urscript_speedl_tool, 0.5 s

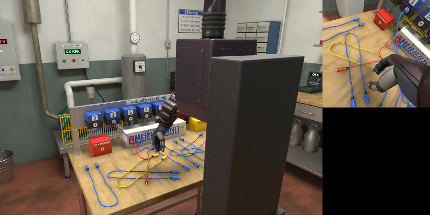R -5 482 960, 13 92 -37, -62 37 69, 28, tips 13 19 104, 17 60 105, 3 60 105, -11 60 102, -23 62 92. Base. Camera 1414, 0 28 96, 100 0 0

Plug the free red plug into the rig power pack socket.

speedl(in_tool([0.000, 0.003, 0.000, -0.01, 0.00, 0.00]), a=5)
rq_move(165)
set_thumb([0.000, 0.000, 0.000])
set_index([0.000, 0.000, 0.000])
set_middle([0.000, 0.000, 0.000])
set_ring([0.000, 0.000, 0.000])
set_little([0.000, 0.000, 0.000])
set_base([-0.045, 0.011, -0.129])
